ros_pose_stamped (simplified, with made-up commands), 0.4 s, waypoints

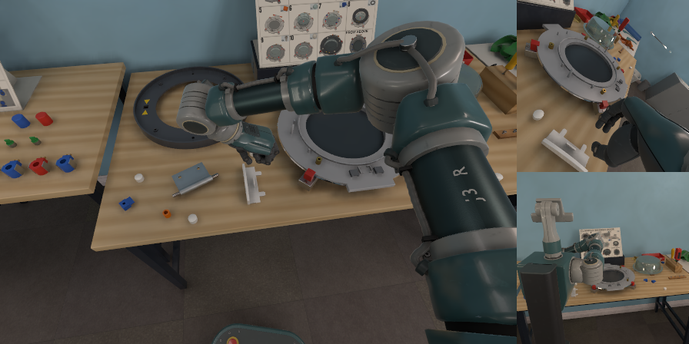R 512 63 936, 0 -2 -100, 36 -93 2, 22, tips 15 28 124, 24 64 126, 6 65 125, -10 40 66, -21 39 60. Base. Camera 125 9 1441, 56 7 -82, 13 -99 0
pose: {position: {x: 0.5119, y: 0.0628, z: 0.9356}, orientation: {x: 0.983, y: 0.182, z: 0.001, w: 0.008}}
gripper: {position: 0.0216}
thumb: {thumb_x: 0.0152, thumb_y: 0.0280, thumb_z: 0.1243}
index: {index_x: 0.0238, index_y: 0.0641, index_z: 0.1255}
middle: {middle_x: 0.0058, middle_y: 0.0652, middle_z: 0.1253}
ring: {ring_x: -0.0102, ring_y: 0.0403, ring_z: 0.0661}
little: {little_x: -0.0215, little_y: 0.0389, little_z: 0.0602}
base: {forward: 0.0000, left: 0.0000, turn_left: 0.000}

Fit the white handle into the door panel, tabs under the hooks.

pose: {position: {x: 0.5173, y: 0.0817, z: 0.8778}, orientation: {x: 0.992, y: 0.128, z: 0.001, w: 0.009}}
gripper: {position: 0.0209}
thumb: {thumb_x: 0.0152, thumb_y: 0.0290, thumb_z: 0.1243}
index: {index_x: 0.0238, index_y: 0.0651, index_z: 0.1255}
middle: {middle_x: 0.0068, middle_y: 0.0652, middle_z: 0.1253}
ring: {ring_x: -0.0102, ring_y: 0.0402, ring_z: 0.0667}
little: {little_x: -0.0214, little_y: 0.0389, little_z: 0.0592}
